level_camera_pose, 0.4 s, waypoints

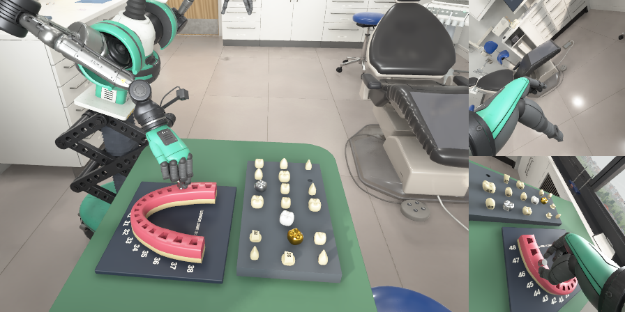R -133 505 665, -1 100 0, 68 0 -73, 11, tips 15 28 124, 15 66 126, 7 43 74, -10 40 66, -21 39 59. L 7 306 1630, 0 100 0, -99 0 11, 96, tips 15 12 123, 21 -106 124, 4 -106 125, -13 -107 122, -28 -104 102. Base. Camera 584, 0 55 84, 100 1 0
R467626416499600500568500427011t500500500i500500500m500500500r500500500l500500500 L502576658500600500401500511096t500500500i500500500m500500500r500500500l500500500 B500500500

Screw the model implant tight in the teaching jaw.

R467626416499600499595501468011i500501500m500501499r500500499l500500499
